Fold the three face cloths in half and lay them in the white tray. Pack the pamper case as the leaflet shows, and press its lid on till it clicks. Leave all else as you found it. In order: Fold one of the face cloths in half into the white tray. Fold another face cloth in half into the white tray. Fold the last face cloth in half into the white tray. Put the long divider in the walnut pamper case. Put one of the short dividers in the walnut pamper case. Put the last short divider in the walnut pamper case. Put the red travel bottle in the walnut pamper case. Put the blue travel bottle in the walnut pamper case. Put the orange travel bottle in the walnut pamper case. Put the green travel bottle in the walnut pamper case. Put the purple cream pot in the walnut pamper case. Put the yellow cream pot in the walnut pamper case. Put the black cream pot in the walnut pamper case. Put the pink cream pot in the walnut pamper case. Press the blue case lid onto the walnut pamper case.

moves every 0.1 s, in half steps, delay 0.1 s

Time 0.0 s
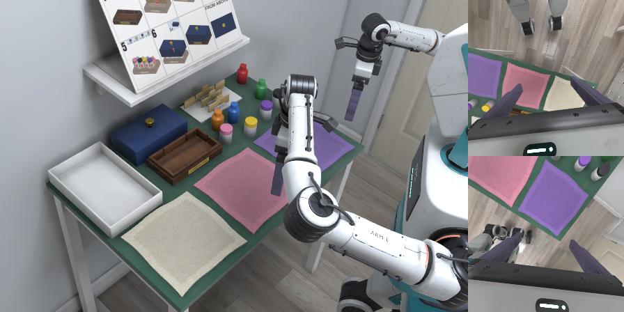C545 R607742557500600500531500595128e675700575 L547735474500600500470500405128e548683401

hold
B501500503
B502500510
B505500521
L499500499 B508500532
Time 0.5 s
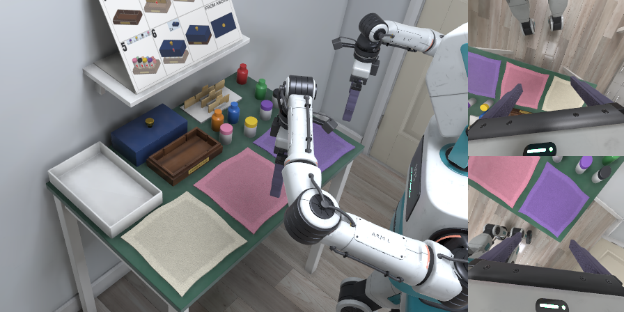C545 R602742556500600500527500596128e670700576 L545735471500600500473500404128e548683398

R497500500 B510500541
B512501549
R499500499 B513501557
B515501564
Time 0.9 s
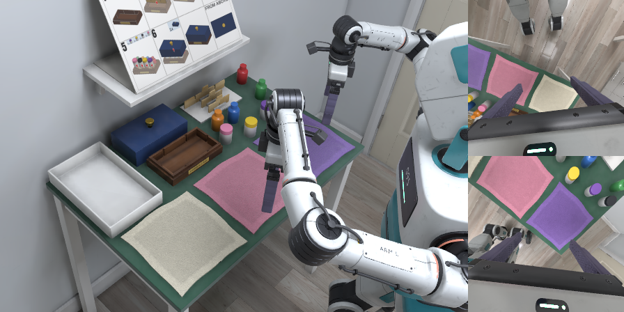C545 R580742548500600500513500599128e644700578 L536735456500600500487500401128e551683384

R499500499 L500500497 B516501570
B517501574
B518501576
B519501577
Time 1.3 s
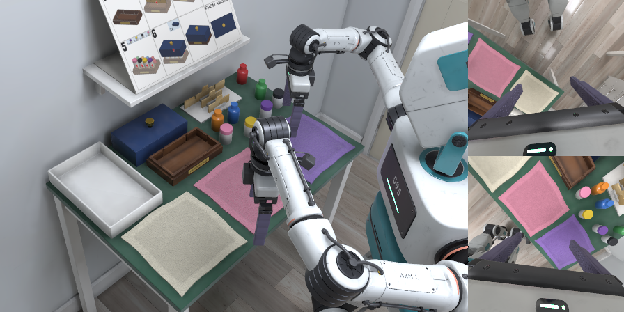C545 R549742531500600500490500600128e605699575 L528735431500600500510500401128e558683364

B519501577
B518502576
B517502573
B516501568
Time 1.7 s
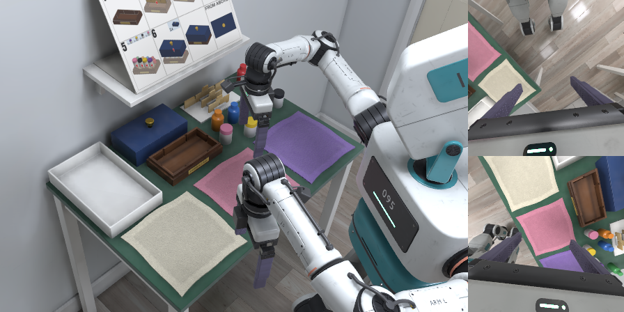C545 R522742506500600500467500594128e566699561 L525735403500600500533500406128e570683345

B514501563
B513501556
L500500500 B511500548
B509500539
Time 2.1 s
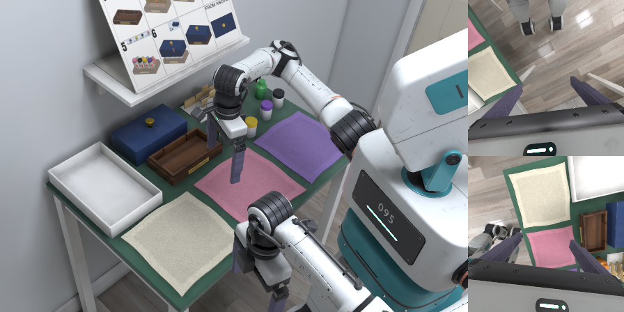C545 R507742483500600501451499587128e540699546 L527735383500600500549500413128e582683334

R500500503 L500500503 B507500530
B505500520
R501500501 B502500509
L500500503 B501500499
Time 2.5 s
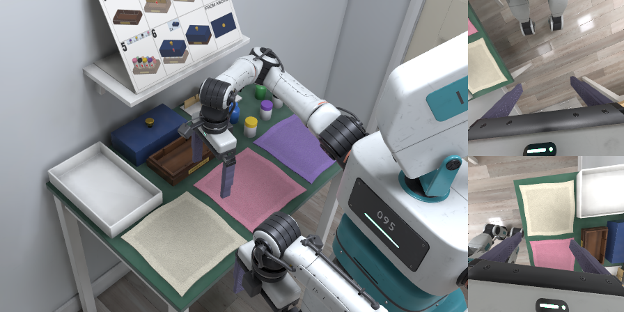C545 R502742474500600500445499584128e531700539 L529735376500600500555500416128e587683330

B503500491
L499500501 B506500483
B508500475
R500500503 L499500501 B510500467
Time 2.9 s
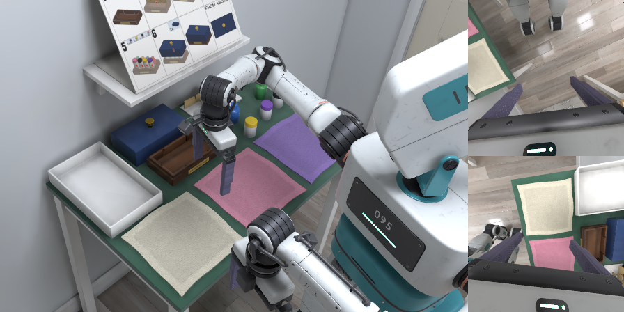C545 R502742479499600500450500586128e535700542 L524735379500600500551500414128e580683331

B512499460
B515499454
B517499448
B519499442
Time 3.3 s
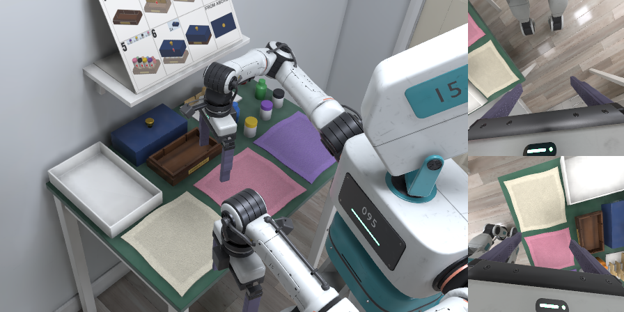C545 R504742493499600500462500593128e545700551 L512735391500600500538500408128e560683336

R501500501 B520499436
L499500501 B521499431
B522499428
B524498425
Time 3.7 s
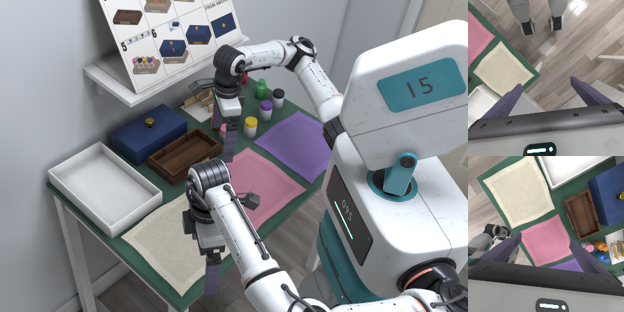C545 R511742512499600500482500598128e563700560 L497735411500600500518500402128e532683347

B525498422
B525498420
L501500501 B525498419
B525498419
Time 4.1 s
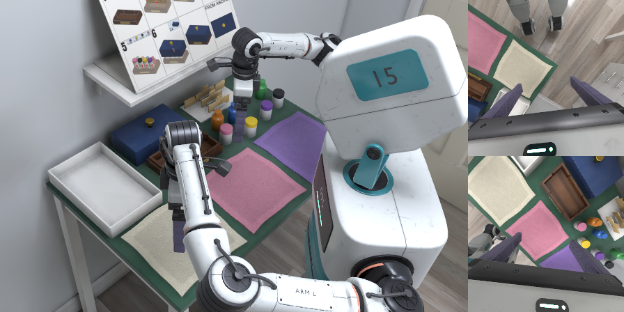C545 R523742532499600500507500600128e586700566 L485735438500600500493500400128e503683367

B525498420
B525498421
B524499423
B523499427
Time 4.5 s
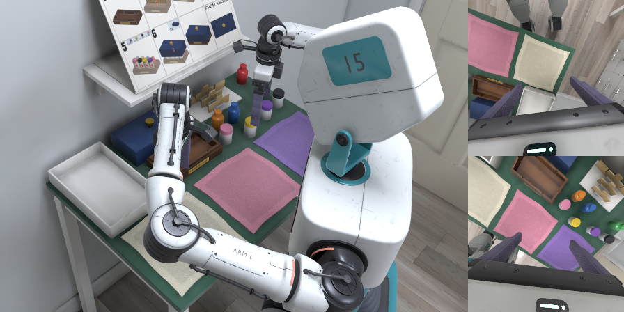C545 R540742549500600500531500595128e609701566 L480735466500600500469500405128e480683393

B522498431
B520498435
B519499439
B517500445
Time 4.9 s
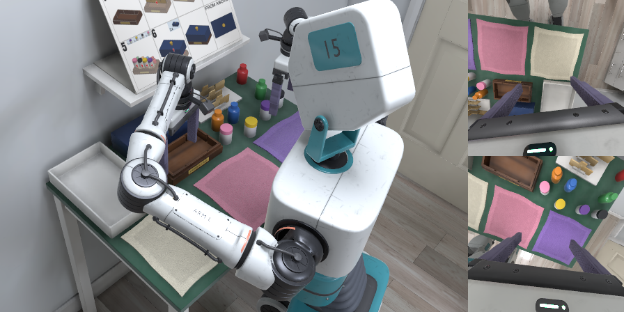C545 R557742559500600500550500587128e628701562 L481735491500600500450500413128e467683419

L499500499 B515500452
B513499458
R500500500 B511499465
B509500473
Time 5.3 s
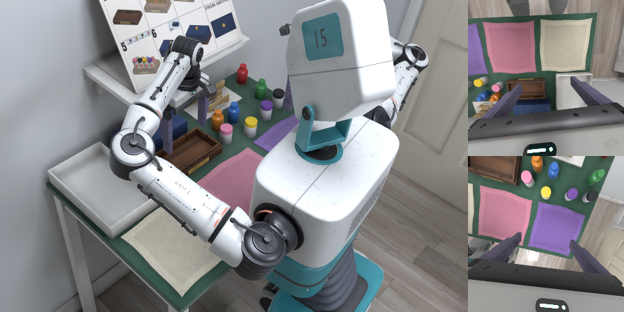C545 R569742564500600500561500579128e640700557 L485735506500600500439500421128e461683437

R499500499 B506500481
B503500488
R499500501 L500500497
hold
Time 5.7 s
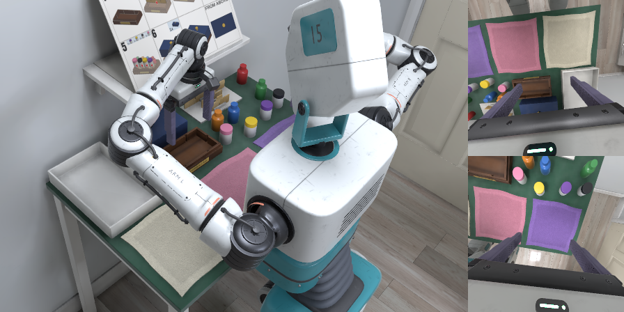C545 R573742565500600500564500577128e643700555 L486735510500600500436500423128e459683442

R499500499
hold
hold
hold
R499500499500502500497 L499500499500502500497
